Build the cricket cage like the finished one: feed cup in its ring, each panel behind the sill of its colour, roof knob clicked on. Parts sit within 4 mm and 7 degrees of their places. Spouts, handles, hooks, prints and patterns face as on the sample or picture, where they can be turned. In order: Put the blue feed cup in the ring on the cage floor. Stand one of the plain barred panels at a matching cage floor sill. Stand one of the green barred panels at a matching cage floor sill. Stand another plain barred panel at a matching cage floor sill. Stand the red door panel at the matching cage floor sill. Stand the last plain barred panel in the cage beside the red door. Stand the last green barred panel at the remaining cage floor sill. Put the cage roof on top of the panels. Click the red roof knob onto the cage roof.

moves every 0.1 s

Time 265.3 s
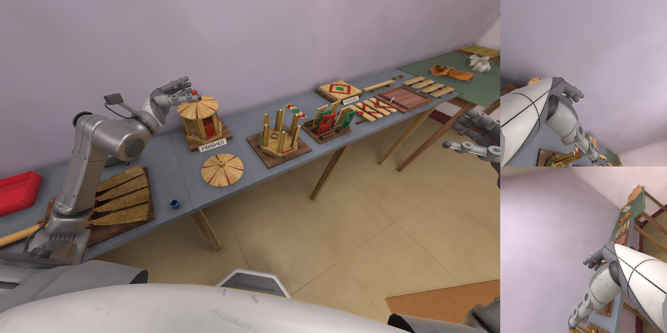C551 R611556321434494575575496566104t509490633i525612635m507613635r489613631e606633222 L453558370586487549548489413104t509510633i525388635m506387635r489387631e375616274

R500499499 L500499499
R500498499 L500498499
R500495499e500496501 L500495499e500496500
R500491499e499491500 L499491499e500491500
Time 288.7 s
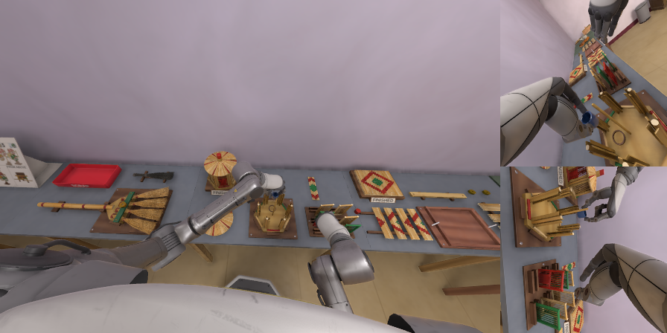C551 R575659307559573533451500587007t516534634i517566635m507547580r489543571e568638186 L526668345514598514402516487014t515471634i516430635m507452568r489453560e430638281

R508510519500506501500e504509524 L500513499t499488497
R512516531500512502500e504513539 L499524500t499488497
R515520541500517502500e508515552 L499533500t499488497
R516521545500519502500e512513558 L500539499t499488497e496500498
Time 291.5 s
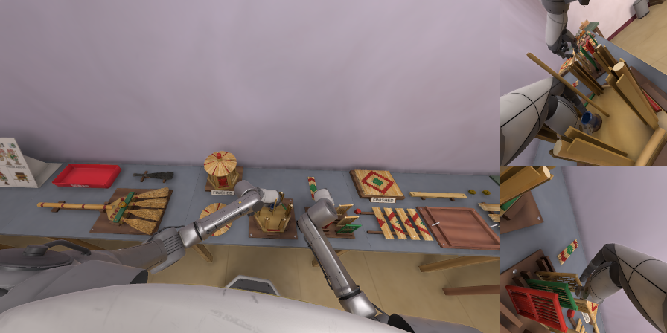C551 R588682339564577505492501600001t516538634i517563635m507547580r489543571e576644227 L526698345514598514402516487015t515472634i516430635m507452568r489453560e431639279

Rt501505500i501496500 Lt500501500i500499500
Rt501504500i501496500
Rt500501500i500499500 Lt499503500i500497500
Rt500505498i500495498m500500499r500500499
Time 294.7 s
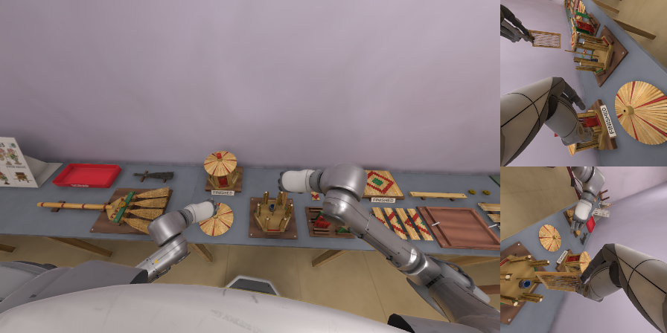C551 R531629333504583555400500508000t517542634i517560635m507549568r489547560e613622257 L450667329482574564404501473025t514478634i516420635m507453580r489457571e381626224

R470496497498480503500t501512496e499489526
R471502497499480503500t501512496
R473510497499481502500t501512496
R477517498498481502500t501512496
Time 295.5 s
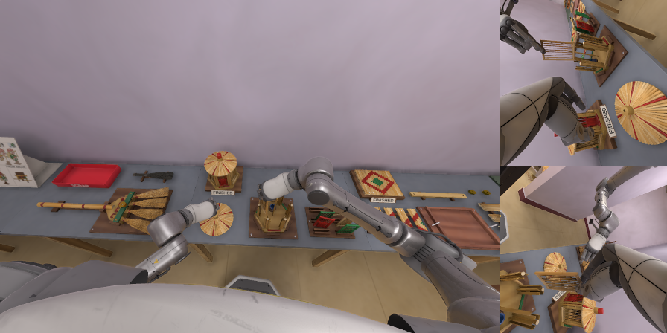C551 R510642330472585545411495455000t517542634i517560635m507549568r489547560e612617270 L451667329482574564404501473025t514478634i516420635m507453580r489457571e381626224

R500514499500498501500t501512496
Rt501512496
R500500499500500500500t501512496
R500499499t501512496
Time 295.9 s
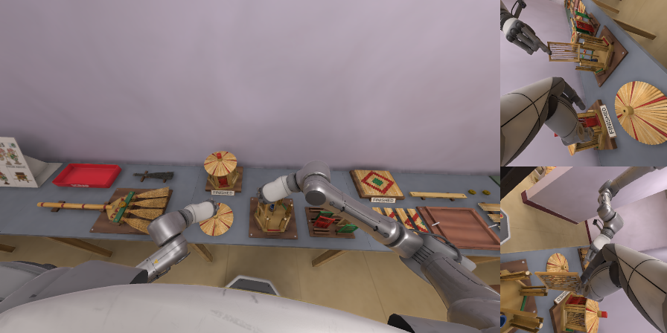C551 R510646331471584545412494453000t517542634i517560635m507549568r489547560e612617269 L451667329482574564404501473025t514478634i516420635m507453580r489457571e381626224

Rt501512496
R502500499500499500500t501512496
R505502499500497500500t501512496
R505503499t501512496
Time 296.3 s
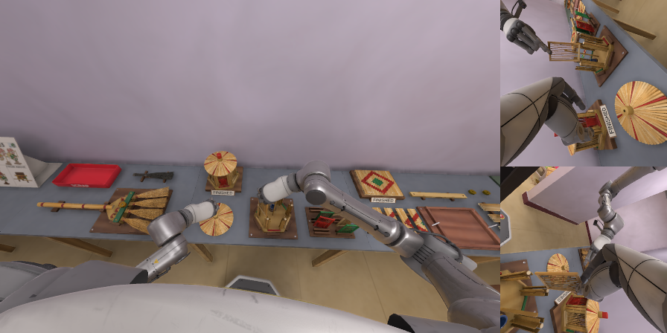C551 R511647331470585544413494452000t517542634i517560635m507549568r489547560e613617269 L451667329482574564404501473025t514478634i516420635m507453580r489457571e381626224

R502504499t501512496
R499505500t501512496e496504498
R498504502t501512496
R499504501501500500500t501512496
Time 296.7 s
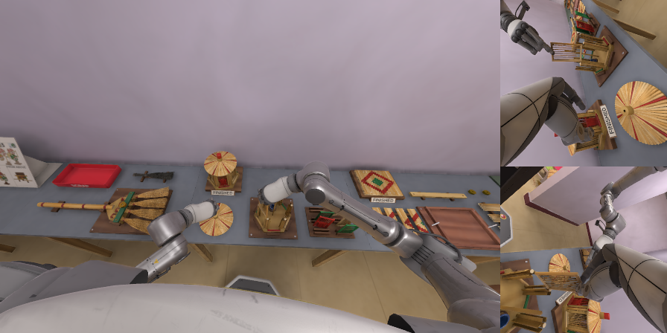C551 R511649331470585544413494451000t517542634i517560635m507549568r489547560e612618269 L451667329482574564404501473025t514478634i516420635m507453580r489457571e381626224

R500505498502500500500t501512496
R502510494504500501500t501512496
R503516491506500502500t501512496
R504524490507500502500t501512496
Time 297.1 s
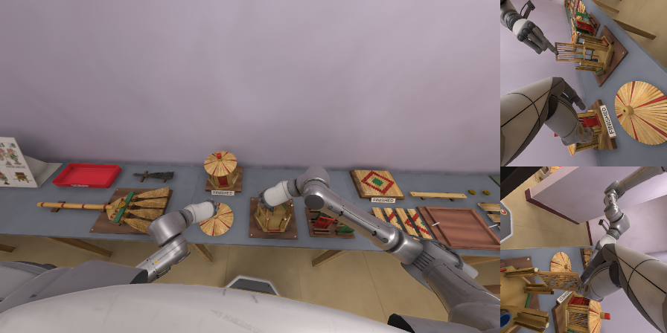C551 R511653330469582548413496451000t517542634i517560635m507549568r489547560e612620264 L451667329482574564404501473025t514478634i516420635m507453580r489457571e381626224

R503532490507500502500t501512496
R502537493505500502500t501512496
R501538496t501512496e493511484
R501533498501500500500t501512496
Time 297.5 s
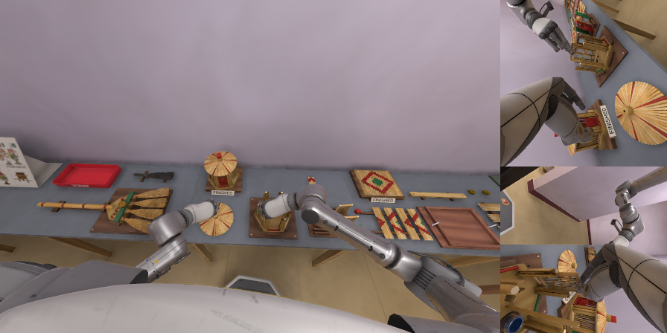C551 R512668328466578553413497450000t517542634i517560635m507549568r489547560e611625255 L450667329482574564404500473025t514478634i516420635m507453580r489457571e381626224

R500528498t501511496i502490497
R500519499t501505499i501495499
R500512499t500499500i500500499
Ri500500499
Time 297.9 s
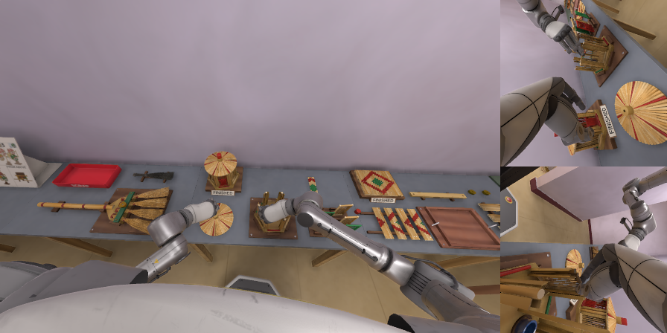C551 R512677328467577554413497450000t517541634i518561635m507549568r489547560e609627254 L451667329482574564404501473025t514478634i516420635m507453580r489457571e381626224

R501501499t500499500i500501500
hold
Rt500498500i500502500
Rt499497500i499503500
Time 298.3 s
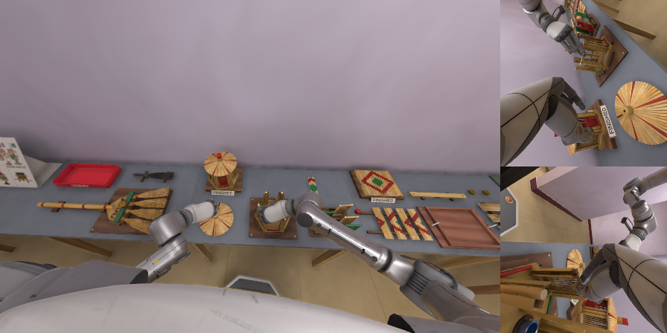C551 R512677328467578554413497450000t517539634i518562635m507549568r489547560e609627254 L451667329482574564404501473025t514478634i516420635m507453580r489457571e381626224

R500496498
R500488498501500500500t499497500m500499505r500498504
R503480498501502500500t500499500i500499500r500499506
R508473499501508500500i500499500m500499508r500499506
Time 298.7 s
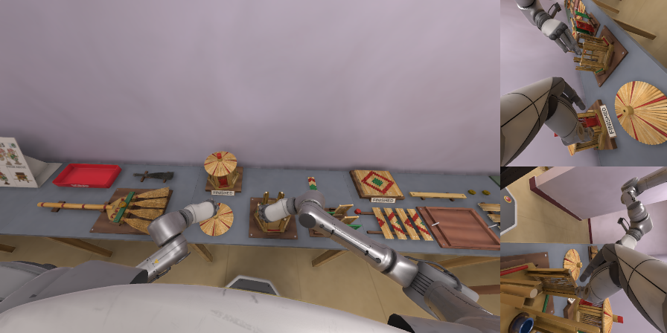C551 R513672327468577555412498452004t516536634i517565635m507547572r489545565e610626253 L451667329482574564404501473025t514478634i516420635m507453580r489457571e381626224

R513473499501514500500i500499500r500499506
R517479498501517499500i500501500m500501504r500498505
R519488498501519499500i500501500m500500502e489516463 L500499499
R520494499501520499500m500500502
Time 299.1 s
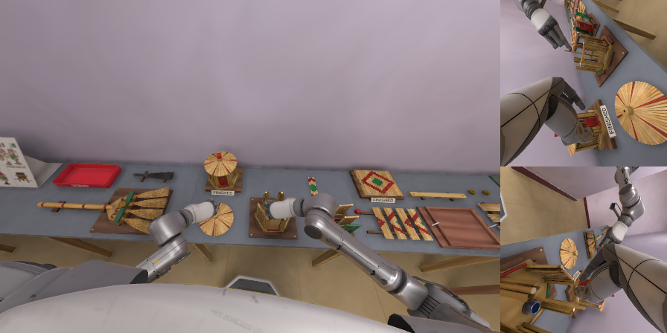C551 R521664328483577562403499476004t516536634i517565635m507547577r489543571e609629242 L450667329482574564404501473025t514478634i516420635m507453580r489457571e381626224

R521497500501521499500m499500502r500500501
R522499500501521499500m499500502
R522501499502520499500m500500502
R521502499502520499500
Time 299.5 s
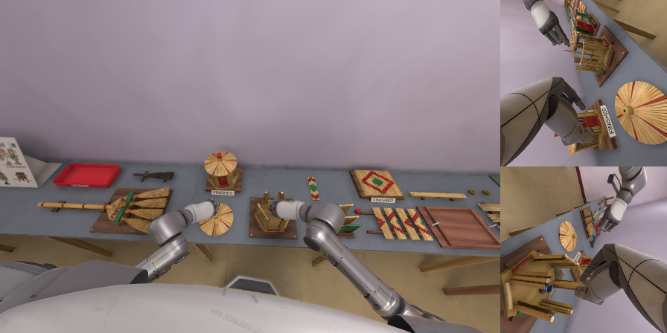C551 R531664328502576565400500504004t516536634i517565635m507547579r489543571e602636227 L451667329482574564404501473025t514478634i516420635m507453580r489457571e381626224

R521503500501520499500
R521503500501521498500e462514470
R521504500501521498500e458513472
R521504500501520498500e458511475
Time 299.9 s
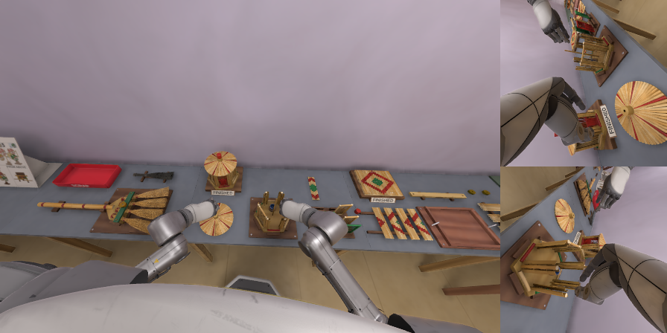C551 R540666328522576561406501533004t516536634i517565635m507547580r489543571e588641215 L451667329482574564404501473025t514478634i516420635m507453580r489457571e381626225

R521504500502520498500e458509479
R521504501502521498500
R521504501501521499500e462505488
R521504501501520499500e476503494
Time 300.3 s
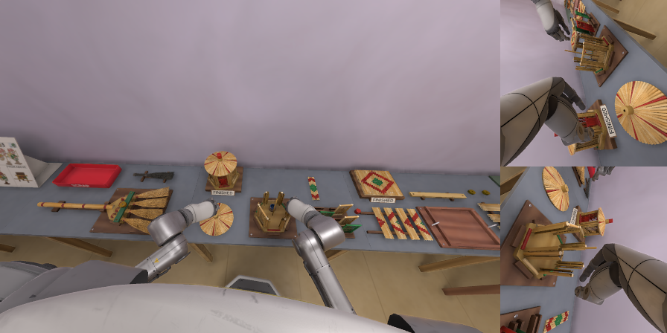C551 R550667329540575553419501559004t516536634i517565635m507547580r489543571e573644208 L451667329482574564404501473025t514478634i516420635m507453580r489457571e382626225

R522504501501520498500e487501498
R522504501501520498500e492502501
R522504501501520498500e495501504
R521505502501520499500e498502507
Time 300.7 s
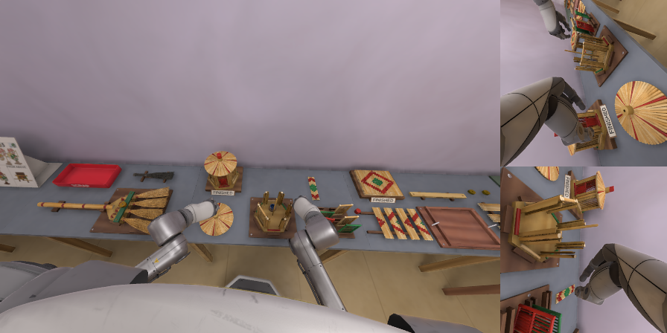C551 R560669329555573540439502579004t516536634i517565635m507547580r489543571e569644208 L451667329482574564404501473025t514478634i516420635m507453580r489457571e381626225

R521504502501520499500e500501510
R522504502501520498500e503502512
R522504502501520498500e507501514
R522505502501520499500e510501517
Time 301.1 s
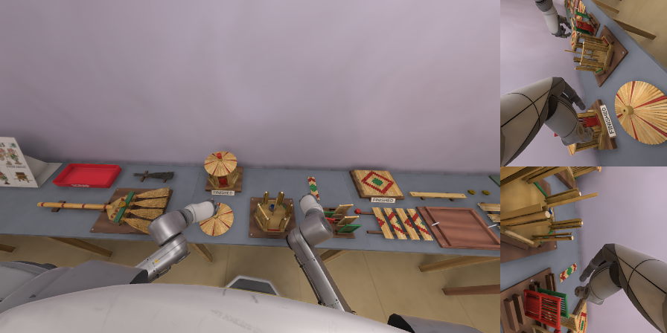C551 R569671330564572525461502592004t516536634i517565635m507547580r489543571e571645213 L451667329482574564404501473025t514478634i516420635m507453580r489457571e382626225

R523505501501520499500e512500519
R523504502501520499500e507501519
R524504502501519499500e507500520
R527505502501519499500e505500519
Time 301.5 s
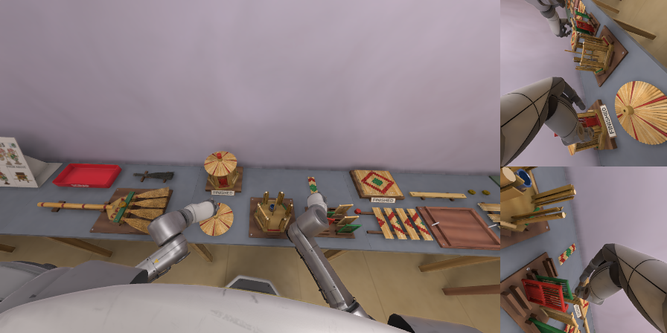C551 R580673330570571505492501600004t516536634i517565635m507547580r489543571e574645221 L451667329482574564404501473025t514478634i516420635m507453580r489457571e381626224

R527505502501515499500e502500515
R523504501500509499500e502500508
R517503499500504500500
R509501499500502500500
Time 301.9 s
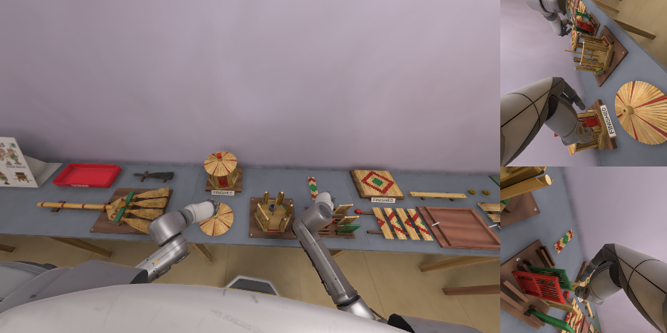C551 R589675330571571496505500600004t516536634i517565635m507547580r489543571e576645224 L451667329482574564404501473025t514478634i516420635m507453580r489457571e381626224

hold
R500499499
hold
R500501499
R500506499500499500500
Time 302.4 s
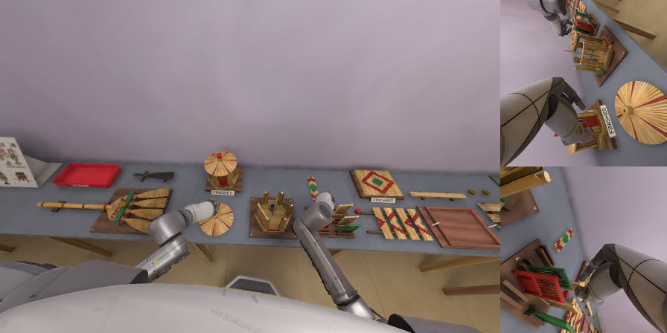C551 R589675330571571496505500600004t516536634i517565635m507547580r489543571e576645225 L451667329482574564404501473025t514478634i516420635m507453580r489457571e381626224

R499511500
R500514500501499500500
R500513499t501503500i500498500
R500508499t501505500i500496500
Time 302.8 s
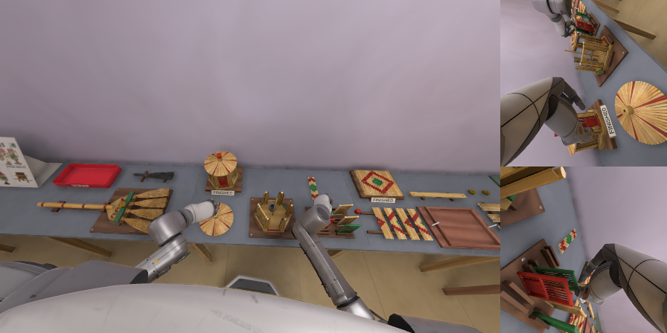C551 R588681331571570497504500600003t516537634i517565635m507547580r489543571e576645224 L451667329482574564404501473025t514478634i516420635m507453580r489457571e381626224

R500503499i500496500
Rt501504500i501495500
Rt501504500i501495500
Rt500503499i500496499
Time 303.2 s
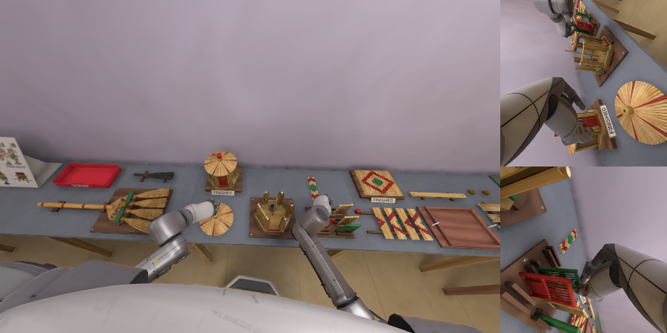C551 R588681331571571497504500600000t517540635i517562636m507547580r489543571e576645224 L451667329482574564404501473025t514478634i516420635m507453580r489457571e381626224

Rt501508497i501492497m500500498r500500497
Rt501513495i502488495m500500496
R501500499t501513495r500500497
Rt501513496i502488496m500500497r500500497
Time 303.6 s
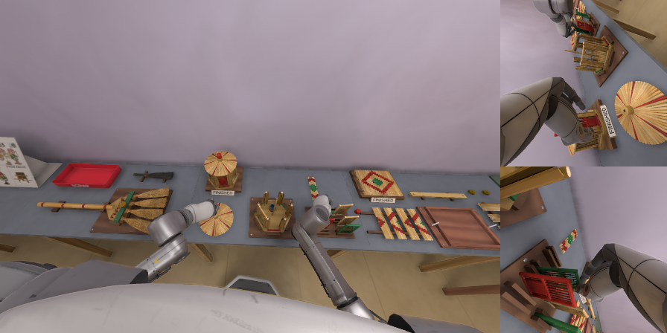C551 R588682331571571497504500600000t517542634i517560635m507547577r489543569e576645224 L451667329482574564404501473025t514478634i516420635m507453580r489457571e381626224

R501500498t501513496m500500497r500500497
Rt501513496m500500497r500500497
Rt501513495m500500497r500501497
Rt501512496m500500497r500501497
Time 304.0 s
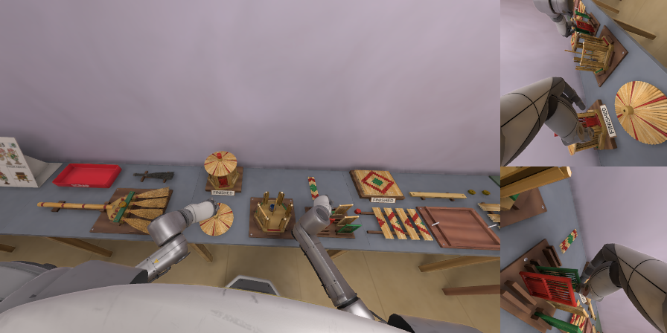C551 R589682331571571497504500600000t517542634i517560636m507548573r489544564e576645224 L451667329482574564404501473025t514478634i516420635m507453580r489457571e381626224

R501499500t501512496i502487495m500500497r500501497
R501493500t501512496m500500497r500501497
R501485500t501512496m500500497
R498472501500499500500t501513495m500501497r500501498
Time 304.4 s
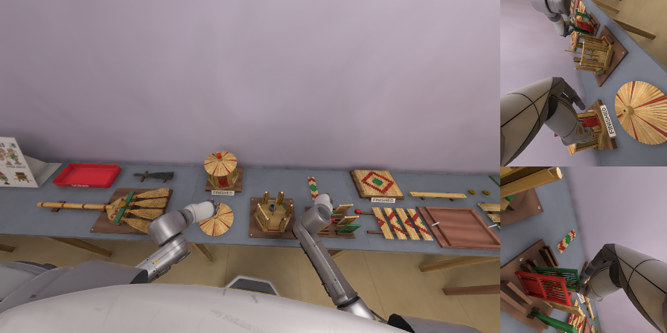C551 R589678331571571497504500600000t517542634i517560635m507548569r489545561e576645224 L451667329482574564404501473025t514478634i516420635m507453580r489457571e381626224

R495461504499497501500t501513496r500501499
R487457512499492501500t501513496e506498515
R479459520500486502500t501513496e510497521
R473466525500483502500t501513495
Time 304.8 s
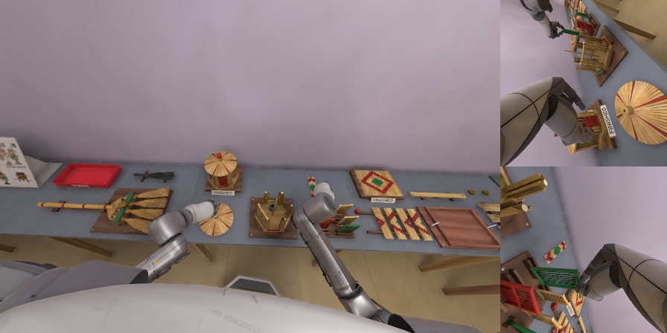C551 R582661338569572507489500599000t517542634i517560635m507549568r489546560e578644229 L451667329482574564404501473025t514478634i516420635m507453580r489457571e381626224

R470472528499482503500t501513495
R468476529500482503500t501513495
R465478529500481503500t501513496
R462481526500481503500t501513496
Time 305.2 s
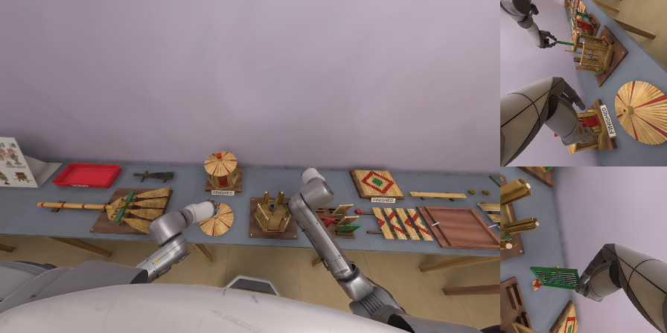C551 R567651351562574524463501593000t517542634i517560635m507549568r489546560e579643241 L451667329482574564404501473025t514478634i516420635m507453580r489457571e381626224

R460482522500481503500t501513496
R456485515500481504500t501513495
R454487508500481504500t501513495
R452490501500481504500t501513495
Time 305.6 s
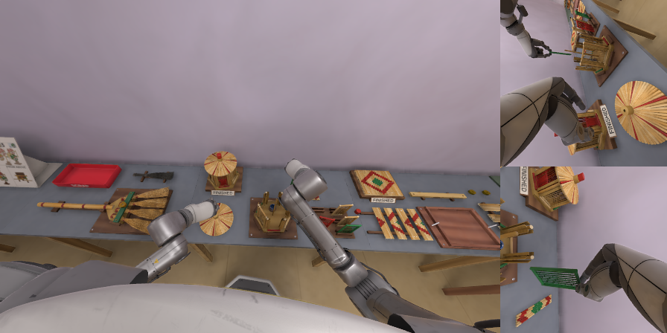C551 R548645357550577539439499580000t517542634i517560635m507549568r489546560e579641250 L451667329482574564404501473025t514478634i516420635m507453580r489457571e381626224

R451491495500481504500t501513496
R451495489499482503500t501513496
R452497485499482503500t501513496
R454500484499483503500t501513496
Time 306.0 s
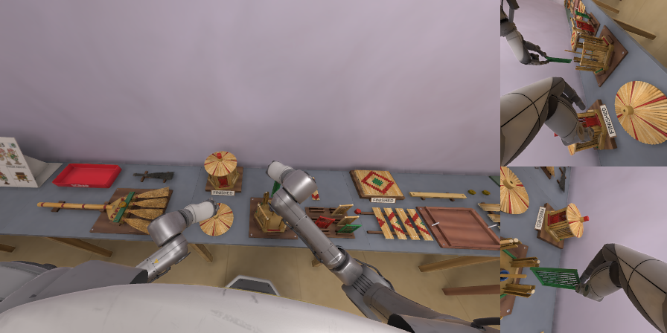C551 R527644353536579550421497561000t517542634i517560635m507549568r489546560e578640253 L451667329482574564404501473025t514478634i516420635m507453580r489457571e382626224

R457502485500486503500t501513495
R467506489500491503500t501513495
R480508492t501513495
R491506496t501513496
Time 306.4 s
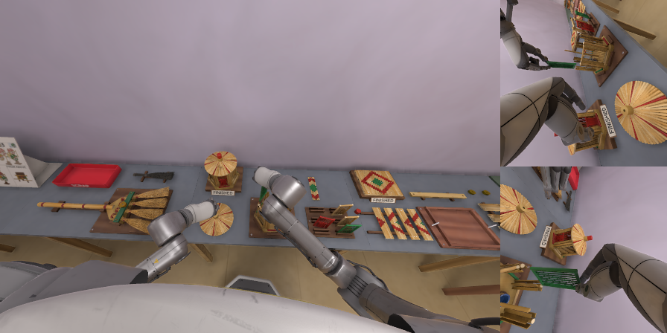C551 R514646350528580553415495552000t517542634i517560635m507549568r489546560e575641253 L451667329482574564404501473025t514478634i516420635m507453580r489457571e382626224

Rt501513496
Rt501513496
Rt501513496
Rt501513495
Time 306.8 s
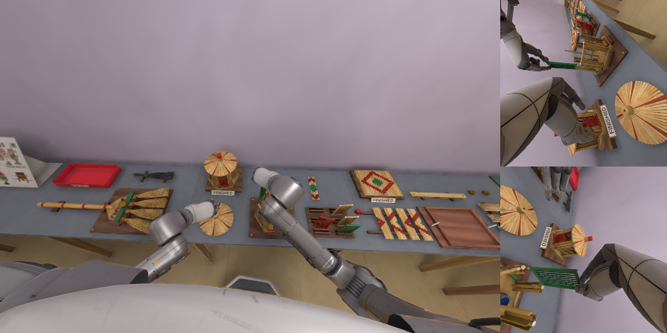C551 R514647350528580553415495552000t517542634i517560635m507549568r489546560e574641253 L451667329482574564404501473025t514478634i516420635m507453580r489457571e382626224

Rt501513495
R502499497500499500500t501513495
R503499495500498500500t501513496
R503501495500498500500
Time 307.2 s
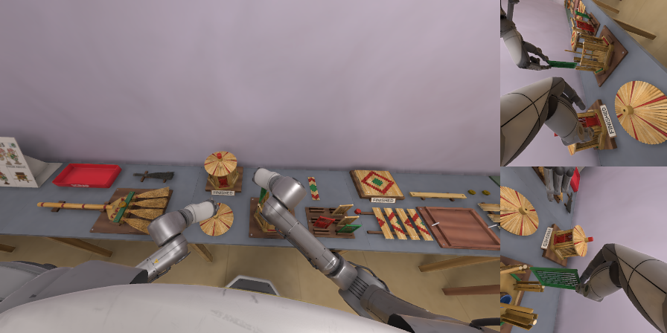C551 R515647349527580554414495551000t517542634i517560635m507549568r489546560e575641252 L451667329482574564404501473025t514478634i516420635m507453580r489457571e382626224

R502503496
R501504499
R502504502
R502504502
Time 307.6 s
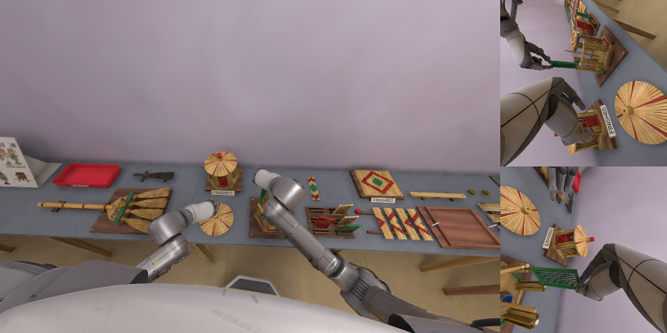C551 R515648349527580554414495550000t517542634i517560635m507549568r489546560e576641251 L451667329482574564404501473025t514478634i516420635m507453580r489457571e382626224

R501505499501500499500
R499508496503500498500
R497513493504500497500
R496521491505500497500
